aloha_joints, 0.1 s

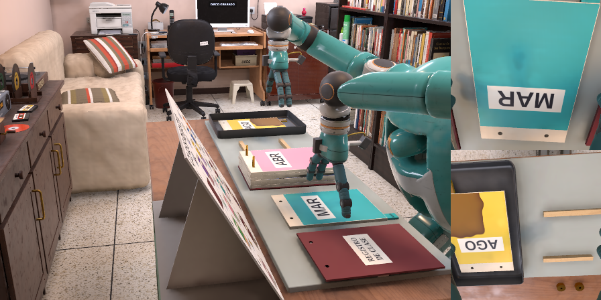R joints 116 100 -59 121 117 -104 -31, 394 -311 140, -1 0 -100, 10 100 0, 126, tips 0 -91 135, 12 90 136, -12 91 136. L joints 132 75 -91 115 -72 82 151, 462 174 44, 0 -1 -100, 10 99 -1, 126, tips 0 92 135, 12 -90 136, -12 -90 136. Torso joints 358. Base. Camera 932 1011 488, -26 -90 -34, -96 27 0
[2.302, 1.303, -1.591, 2.015, -1.257, 1.428, 2.631, 1.00, 0.000, 0.092, 0.135, 0.012, -0.090, 0.136, -0.012, -0.090, 0.136, 2.033, 1.745, -1.023, 2.109, 2.036, -1.817, -0.541, 1.00, 0.000, -0.091, 0.135, 0.012, 0.090, 0.136, -0.012, 0.091, 0.136, 0.358, 0.000, 0.000, 0.000]

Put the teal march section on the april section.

[2.296, 1.302, -1.593, 2.017, -1.263, 1.424, 2.633, 1.00, 0.000, 0.091, 0.135, 0.012, -0.090, 0.136, -0.012, -0.090, 0.136, 2.033, 1.745, -1.023, 2.109, 2.035, -1.817, -0.541, 1.00, 0.000, -0.091, 0.135, 0.012, 0.090, 0.136, -0.012, 0.091, 0.136, 0.358, 0.000, 0.000, 0.000]
